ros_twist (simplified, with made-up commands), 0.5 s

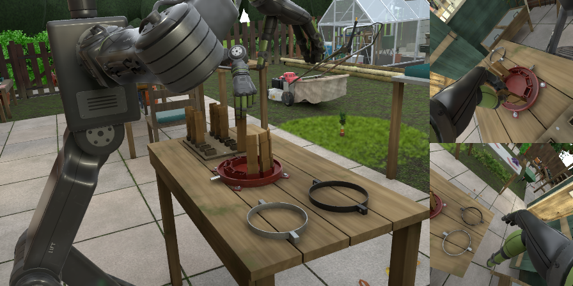R 378 -332 1186, 0 0 -100, 100 0 0, 96, tips 15 -12 123, 21 106 124, 4 106 125, -13 107 122, -28 104 102. L 496 144 947, -2 -3 -100, 31 95 -4, 3, tips 15 -37 124, 24 -55 126, 7 -57 125, -10 -42 56, -22 -41 51. Base. Camera -54 -1004 1286, 34 88 -32, 92 -38 -8

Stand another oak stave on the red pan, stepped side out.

right_twist: {linear: {x: 0.000, y: 0.000, z: 0.000}, angular: {x: 0.00, y: 0.00, z: 0.00}}
right_gripper: {position: 0.096}
right_thumb: {thumb_x: 0.000, thumb_y: 0.000, thumb_z: 0.000}
right_index: {index_x: 0.000, index_y: 0.000, index_z: 0.000}
right_middle: {middle_x: 0.000, middle_y: 0.000, middle_z: 0.000}
right_ring: {ring_x: 0.000, ring_y: 0.000, ring_z: 0.000}
right_little: {little_x: 0.000, little_y: 0.000, little_z: 0.000}
left_twist: {linear: {x: -0.006, y: -0.041, z: -0.013}, angular: {x: 0.00, y: -0.01, z: -0.01}}
left_gripper: {position: 0.000}
left_thumb: {thumb_x: 0.000, thumb_y: 0.000, thumb_z: 0.000}
left_index: {index_x: 0.000, index_y: 0.000, index_z: 0.000}
left_middle: {middle_x: 0.000, middle_y: 0.000, middle_z: 0.000}
left_ring: {ring_x: 0.000, ring_y: -0.002, ring_z: -0.001}
left_little: {little_x: 0.000, little_y: 0.000, little_z: 0.000}
cmd_vel: {linear: {x: 0.000, y: 0.000}, angular: {z: 0.000}}
